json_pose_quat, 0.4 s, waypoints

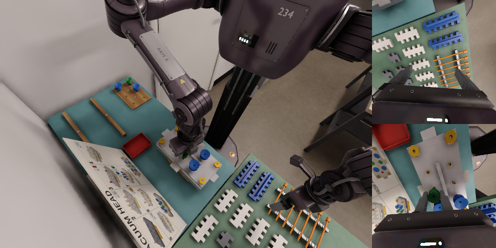R 439 -42 144, 0 0 -100, -90 43 0, 30. L 401 330 182, 0 0 -100, -82 57 0, 110. Base. Camera 690 57 740, -51 -23 -83, -53 84 9
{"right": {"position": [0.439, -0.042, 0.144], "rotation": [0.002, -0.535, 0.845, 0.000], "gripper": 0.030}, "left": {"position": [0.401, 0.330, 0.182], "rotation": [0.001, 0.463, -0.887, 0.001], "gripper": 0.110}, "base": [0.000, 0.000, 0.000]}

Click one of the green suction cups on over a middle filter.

{"right": {"position": [0.438, -0.043, 0.140], "gripper": 0.000}}
